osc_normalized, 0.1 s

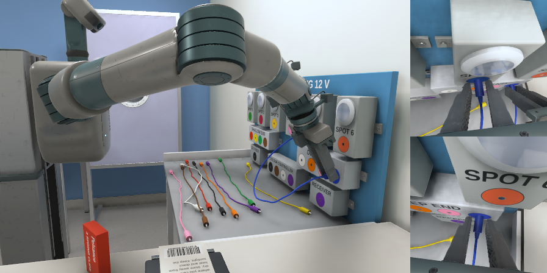R 749 -328 147, 51 7 -86, -1 -100 -9, 26. L 751 -208 243, 51 -23 -83, -1 -97 26, 26. Base. Camera 258 -983 388, 21 96 -18, 98 -21 0

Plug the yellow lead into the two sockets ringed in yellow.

[-0.062, 0.006, 0.051, 0.001, 0.001, -0.028, 0.59, -0.048, 0.044, 0.034, 0.000, 0.000, 0.021, 0.59, -0.003, 0.000, -0.001]
